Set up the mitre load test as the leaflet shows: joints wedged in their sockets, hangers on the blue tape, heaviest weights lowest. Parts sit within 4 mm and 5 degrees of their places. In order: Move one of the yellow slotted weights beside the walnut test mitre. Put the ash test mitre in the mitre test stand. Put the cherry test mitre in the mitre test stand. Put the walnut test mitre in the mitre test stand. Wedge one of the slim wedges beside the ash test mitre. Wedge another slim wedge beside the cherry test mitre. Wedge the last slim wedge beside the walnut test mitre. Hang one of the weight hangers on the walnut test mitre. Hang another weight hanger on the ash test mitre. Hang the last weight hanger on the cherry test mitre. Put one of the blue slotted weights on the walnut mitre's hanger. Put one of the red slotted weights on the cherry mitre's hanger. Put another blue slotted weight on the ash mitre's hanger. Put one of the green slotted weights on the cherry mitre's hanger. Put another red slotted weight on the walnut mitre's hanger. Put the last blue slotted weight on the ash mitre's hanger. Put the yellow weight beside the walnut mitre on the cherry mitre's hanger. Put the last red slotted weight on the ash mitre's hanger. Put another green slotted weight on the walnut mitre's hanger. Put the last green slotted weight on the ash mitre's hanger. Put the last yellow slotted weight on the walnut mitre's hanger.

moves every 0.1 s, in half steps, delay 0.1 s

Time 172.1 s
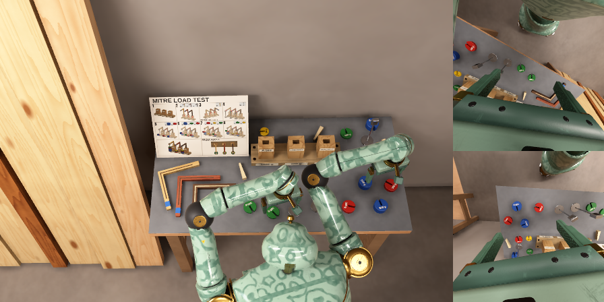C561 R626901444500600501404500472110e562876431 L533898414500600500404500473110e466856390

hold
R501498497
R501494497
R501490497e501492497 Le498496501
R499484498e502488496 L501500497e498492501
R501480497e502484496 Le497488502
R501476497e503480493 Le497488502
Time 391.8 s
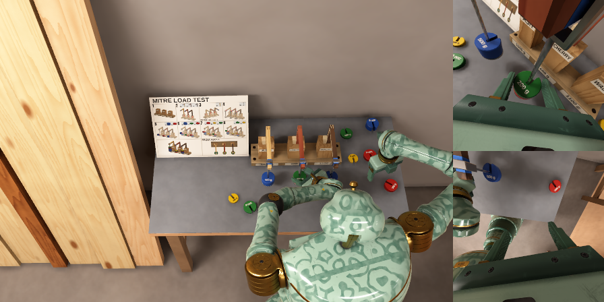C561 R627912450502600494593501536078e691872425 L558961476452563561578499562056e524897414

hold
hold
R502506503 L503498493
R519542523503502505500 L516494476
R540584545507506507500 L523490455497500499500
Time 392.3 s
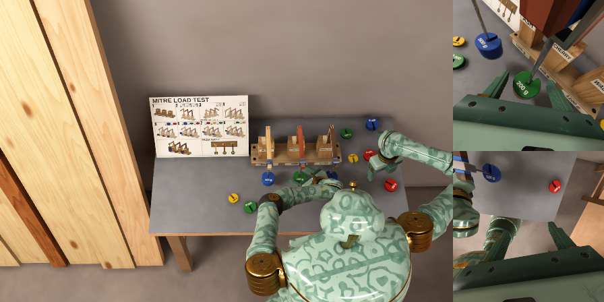C561 R627913450501600494593501536078e691873425 L558961475452563561578499562078e524897414

R554606556511508510500 L504478443494496494500e470500505
R556606555516506511500 L472468440490490488500e434494508
R553606547525506510500 L433456438486484481500e398488507
R555610539535506511500 L406448434481482477500e373478502
R560610531547506511500 L396444433479480478500
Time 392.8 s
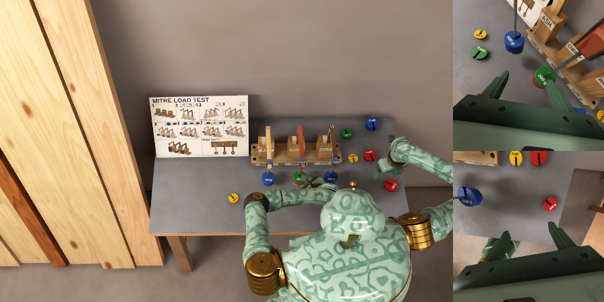C561 R641941464492599508595505530078e698878413 L552953460456573552573496568078e511897415

R560604524555504513500 L399444433479480478500
R550586516554502511500 L413452444481482481500
R541570509548502508500 L423458452482484483500
R535562506541502509500 L429462455483484485500
R528552504534502509500 L419456447482484483500
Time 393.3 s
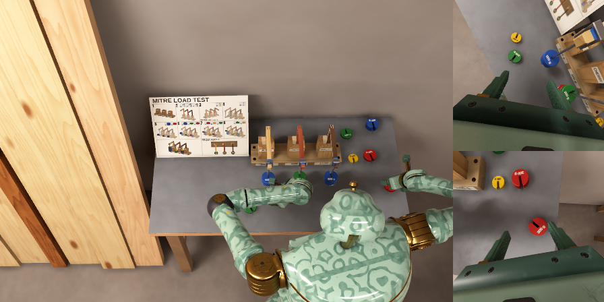C561 R654965470485586549596501528078e704873403 L529940445466588534562494578078e480888410

R522540501528500506500 L408448437479482478500
R512524500517500504500 L400442431478480476500e387458415
L398440432478480476500e395460401
L398440432478480476500
L401440432477480474500
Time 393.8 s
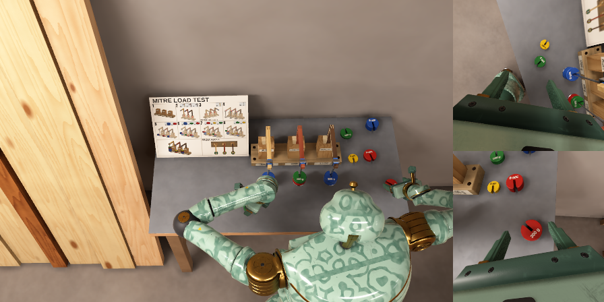C561 R658972470482577561596501528078e704878400 L505927428481597513548497588078e453878392

L404440433478480476500
L408444437479482478500
L429454450482486483500
L453468466487490487500
L476484484
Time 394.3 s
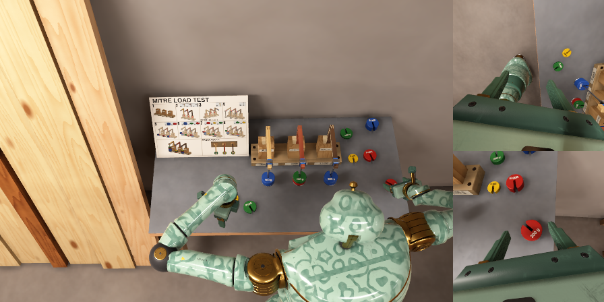C561 R658972470482577561596501528078e704878400 L484913413500600496535504594078e438867361

L490494495
L497498499
L500498500500498500500
hold
R500502500
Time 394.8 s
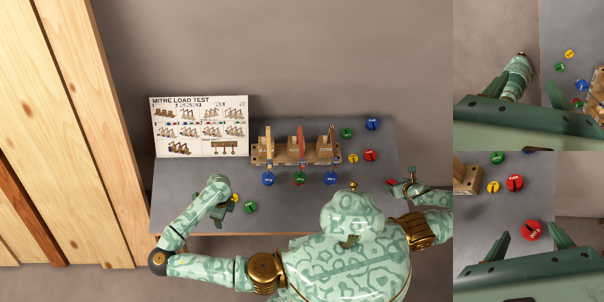C561 R658972470482577561596501528078e704878400 L482912411502600494533505594078e437866357

R501518506502500499500
R501538513
R498548515
R497546514
R496534509
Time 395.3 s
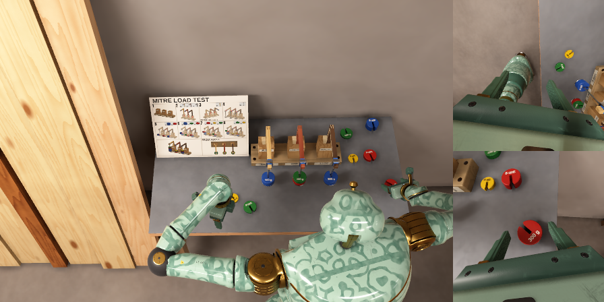C561 R658980472482577562596500528078e702885400 L482912411502600494533505594078e437865357

R497522507
R499510503
hold
hold
R500498500500500500460
R500500500500500500460
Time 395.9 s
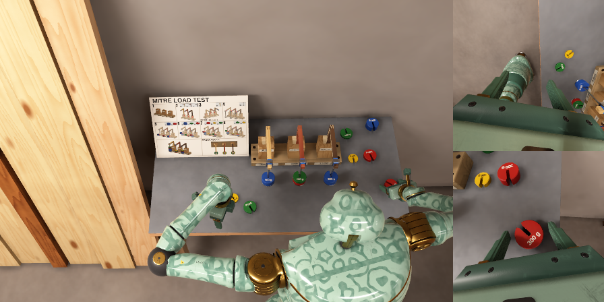C561 R658984474482577562596500528078e700891400 L482912411502600494533505594078e437865357

R500500500500500500460
R501500497500500500490
R501500497500500500490
R499500498500500500490
hold
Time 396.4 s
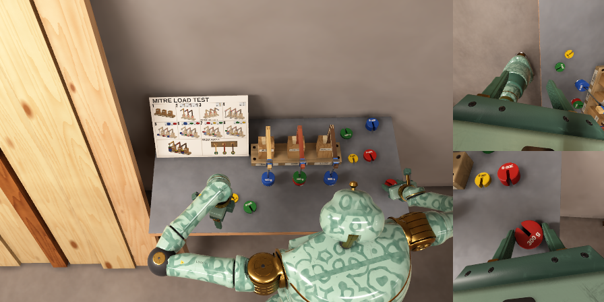C561 R658984474482577562596500528055e700891400 L482912411502600494533505594078e437865357

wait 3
R499478498500502500500
R493458497
R476442496502510499500 L499500498
R451440490502520499500
R427438485500530500500e491526496
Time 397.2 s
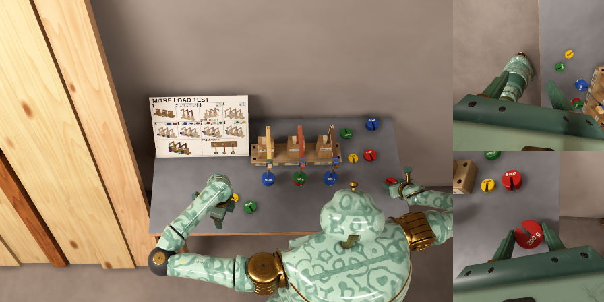C561 R656977473485577562597500525055e702886400 L482912411502600494533505594078e437866357

R407436480501536502500e476560499
R399440478501540502500e454592503
R397444479503542501500e432616508
R394452477503544501500e397638506
R392462475503544501500e362646499
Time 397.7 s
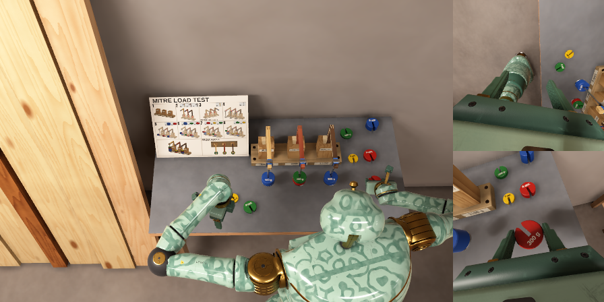C561 R633962468505577564600500492055e693903401 L482912411502600494533505594078e437865357

R388472476503544501500e327644488
R387482474503546501500e305622476
R389490473503546501500
R391494474500544500500
R415496478500534500500
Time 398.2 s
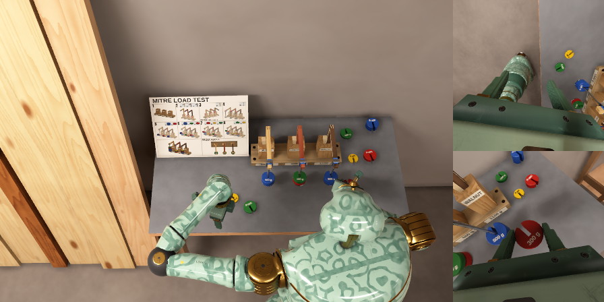C561 R605957461530576557588500453055e650935396 L482912411502600494533505594078e437865357

R442496482501522502500
R473498491501510502500
R491498496
hold
hold
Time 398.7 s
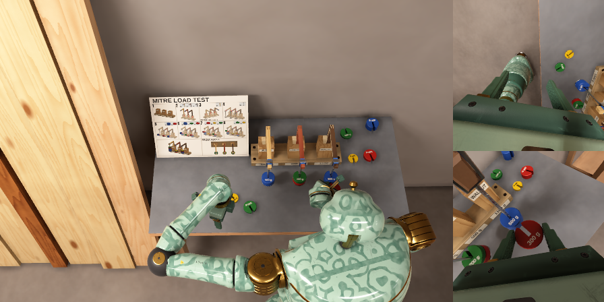C561 R592957457540577551579500438055e627939392 L482912411502600494533505594078e437865357

R501502521
R502504541499500503500
R504502547
R501500539
R500498531
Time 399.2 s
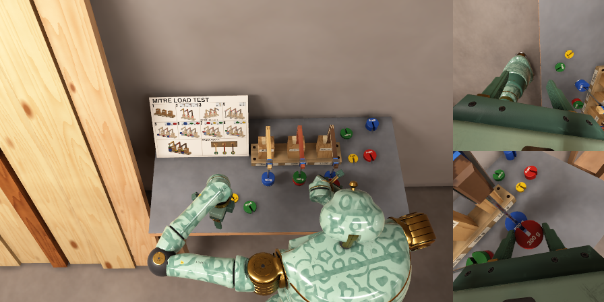C561 R592957464539577550579501438055e628937397 L482912412502600494533505594078e437865357

R501498528
R501498528
R501498528
R500500526
R499502522
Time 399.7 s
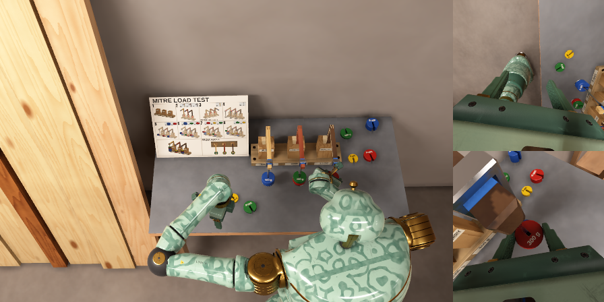C561 R592958472539577550579501438055e628935404 L482912411502600494533505594078e437865357

R500504512
R501506502
R501504497
hold
hold
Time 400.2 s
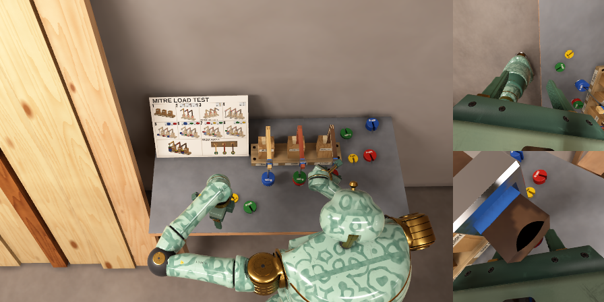C561 R592959475539577551579501438055e628934406 L482912411502600494533505594078e437865357

hold
R500502500500500500523
hold
hold
hold
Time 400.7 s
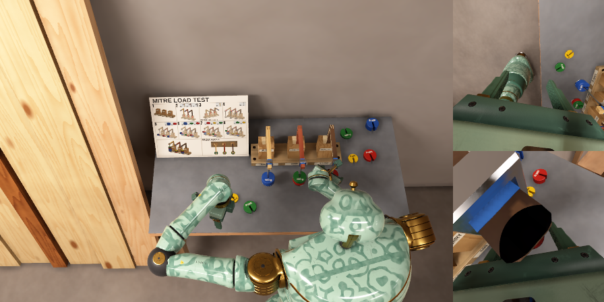C561 R592959475539577550579501438078e628934406 L482912411502600494533505594078e437865357

R493496488
R479492466
R484482451498496501500
R508468448494490501500e506514461
R543458456492484505500
